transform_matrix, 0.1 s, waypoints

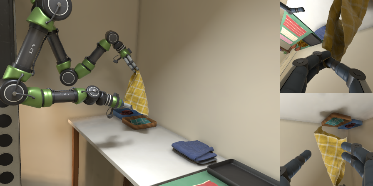R 459 -107 1025, 71 59 -39, -64 77 -1, 60, tips 0 -39 146, 12 38 147, -12 38 147. L 572 29 1214, 37 -59 -71, 63 73 -28, 0, tips 0 4 144, 12 0 146, -12 -4 147. Base. Camera -37 -1337 1376, 42 89 -20, 91 -42 6
right matrix: -0.294 -0.642 0.708 0.459 -0.257 0.767 0.588 -0.107 -0.921 -0.009 -0.390 1.025; gripper: 0.060; thumb: 0.000 -0.039 0.146; index: 0.012 0.038 0.147; middle: -0.012 0.038 0.147
left matrix: -0.684 0.627 0.373 0.572 0.342 0.728 -0.594 0.029 -0.644 -0.279 -0.712 1.214; gripper: 0.000; thumb: 0.000 0.004 0.144; index: 0.012 0.000 0.146; middle: -0.012 -0.004 0.147
base: 0.000 0.000 0.000

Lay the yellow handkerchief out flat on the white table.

right matrix: -0.281 -0.628 0.725 0.452 -0.235 0.778 0.583 -0.108 -0.930 -0.007 -0.367 1.017; gripper: 0.061; middle: -0.012 0.039 0.146
left matrix: -0.730 0.542 0.416 0.572 0.173 0.736 -0.655 0.029 -0.661 -0.406 -0.631 1.210; thumb: 0.000 -0.020 0.129; index: 0.012 0.019 0.135; middle: -0.012 0.019 0.135
